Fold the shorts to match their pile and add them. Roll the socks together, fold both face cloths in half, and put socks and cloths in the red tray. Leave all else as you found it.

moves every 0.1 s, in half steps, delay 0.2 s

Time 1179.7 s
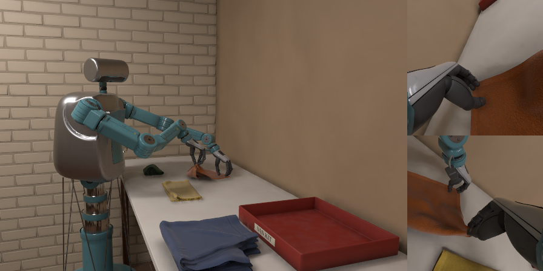C509 R491610700499600500600501508001t514536625i521551626m505553625e432576634 L528634732500600500411500545030t515476624i521431626m504431626e441566764

L500508500
hold
Lt501499500i500499500m500499500
hold
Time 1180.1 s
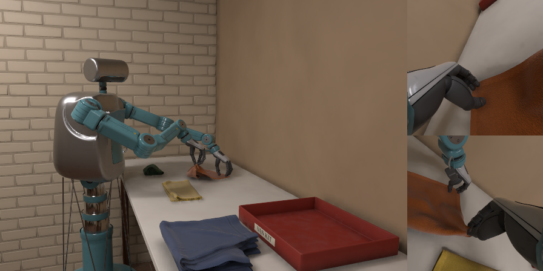C509 R491610700499600500600501508001t514536625i521551626m505553625e432576634 L528634732500600500411500545030t515476624i521431625m504431625e441566764

Li500498500
L498506502
hold
Lt500494500i500504500m500504500
Lt500495500
Lt500495500m500505500
L498508500t500495500i500504500m500505500
Lt500495500i500504500
Lt500495500i500504500m500505500
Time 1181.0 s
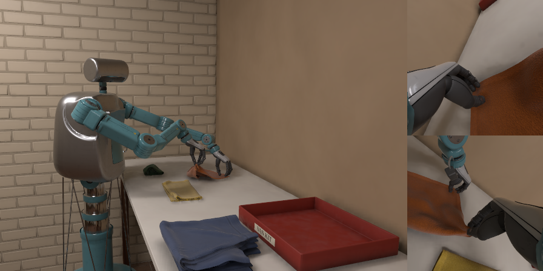C509 R491610700499600500600501508001t514536625i521551626m505553625e432576634 L528634732501600500411501545021t515471625i521435625m504436625e441566764

Lt500495500i500504500m500504500
Lt500494499i500504500m500504500
Lt500494499i500504500m500505500
Lt500494500i500505500
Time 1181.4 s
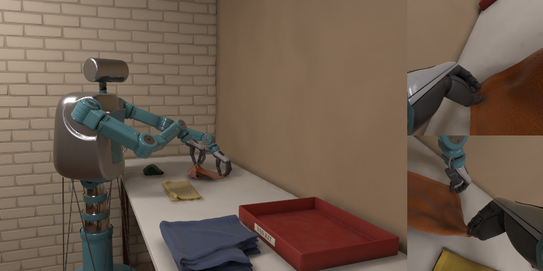C509 R491610700499600500600501508001t514536625i521551626m505553625e432576634 L528634732501600500411500545011t515467625i521440625m504441625e441566764

Li500505500m500505500
Lt501495500i500505500m500505500
L498508502t501493500i500506500m500505500
Lt501497499i500507499m500506499
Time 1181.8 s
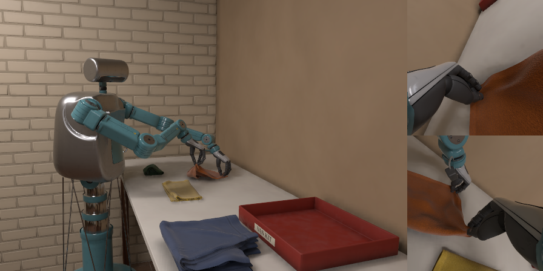C509 R491610700499600500600501508001t514536625i521551626m505553625e432576634 L528634732501600500411501545004t514464625i521443626m504446626e441566764

Li500508498m500506499
Lt501489497i499507498m500503498
Lt503477493i498513495m501506497
L496508503t504466486i498519491m501509494
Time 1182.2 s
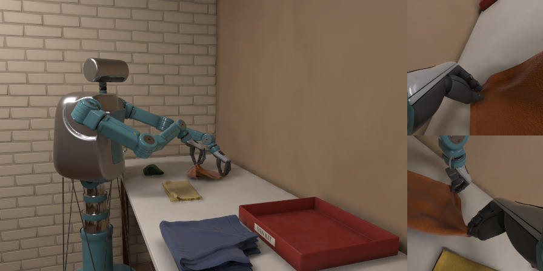C509 R491610700499600500600501508001t514536625i521551626m505553625e432576634 L528634732501600500411501545002t514465626i522447626m504448626e441566763

Lt505464483i498522489m501511494
hold
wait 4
R499480494e510486488 L493478505500494502500
R500462486e519472475 L487448506500490502500
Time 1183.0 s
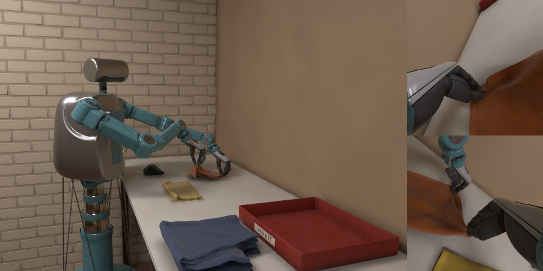C509 R491610700499600500600501508001t514536625i521551626m505553625e432576634 L528634732501600500411501545000t514462625i520448626m505448626e441566763

R499452480500498500500e516472473 L487430506500488500500
R497454478e511478478 L484428504500488500500
R501454478500498500500 L484428502500486500500
R503452477 L486428500500486500500
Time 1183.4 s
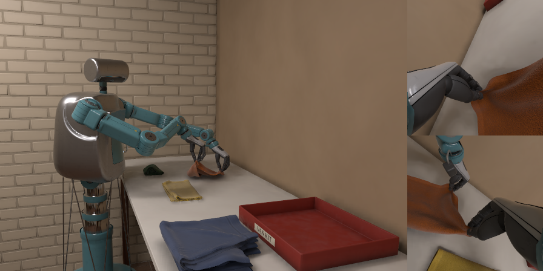C509 R491602697500600501600500509001t514536625i521551626m505553625e435571630 L526623733500600500408500539000t514462625i521448626m505448626e440560775

R502452475 L486428498498484502500
R502452475 L483428496498484502500
R502452473498498500500 L481426497500482500500
R504452471 L479428495500482500500
